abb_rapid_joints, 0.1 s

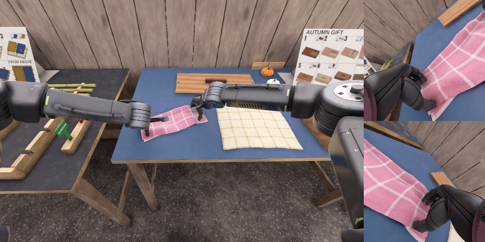R joints 95 28 -112 87 62 -42 55, 625 -65 19, 4 1 -100, 93 36 4, 46, tips 12 10 105, 18 69 105, 3 69 105, -11 69 102, -23 71 92. L joints 104 35 -123 113 50 -73 112, 537 149 19, 4 2 -100, -93 -36 -5, 47, tips 13 -10 105, 17 -69 106, 3 -69 106, -11 -70 102, -24 -71 92. Torso joints 611. Base. Head 0 46. Camera 135 0 482, 69 0 -72, 0 -100 0
T_ROB_R: MoveAbsJ [95.0,28.0,-111.6,86.6,62.2,-42.3,54.8], vmax, fine, tool0;
T_ROB_R: g_MoveTo 46.4;
T_ROB_R: Set_thumb [12.1,9.8,104.6];
T_ROB_R: Set_index [17.6,68.9,105.4];
T_ROB_R: Set_middle [3.4,68.7,105.3];
T_ROB_R: Set_ring [-11.0,68.8,102.1];
T_ROB_R: Set_little [-23.1,70.9,91.9];
T_ROB_L: MoveAbsJ [104.4,34.7,-122.5,112.7,50.3,-73.1,111.6], vmax, fine, tool0;
T_ROB_L: g_MoveTo 46.6;
T_ROB_L: Set_thumb [12.9,-9.7,104.5];
T_ROB_L: Set_index [17.4,-69.0,105.6];
T_ROB_L: Set_middle [3.2,-68.8,105.5];
T_ROB_L: Set_ring [-10.9,-69.6,102.2];
T_ROB_L: Set_little [-23.7,-71.2,91.8];
Set_torso [610.6];
Set_base [0.0,0.0,0.0];
Set_head [0.0,45.8];

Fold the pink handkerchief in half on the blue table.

T_ROB_R: MoveAbsJ [94.9,27.9,-111.6,86.5,62.1,-42.3,54.8], vmax, fine, tool0;
T_ROB_R: g_MoveTo 46.7;
T_ROB_R: Set_thumb [12.2,10.4,104.5];
T_ROB_R: Set_index [17.6,69.1,105.4];
T_ROB_R: Set_middle [3.4,68.8,105.3];
T_ROB_R: Set_ring [-10.9,68.2,102.2];
T_ROB_R: Set_little [-23.0,70.9,91.9];
T_ROB_L: MoveAbsJ [104.3,34.8,-122.4,112.6,50.4,-73.1,111.8], vmax, fine, tool0;
T_ROB_L: g_MoveTo 46.7;
T_ROB_L: Set_thumb [13.1,-9.4,104.5];
T_ROB_L: Set_index [17.4,-68.4,105.6];
T_ROB_L: Set_middle [3.3,-68.9,105.5];
T_ROB_L: Set_ring [-10.9,-69.8,102.2];
T_ROB_L: Set_little [-23.5,-70.3,91.8];
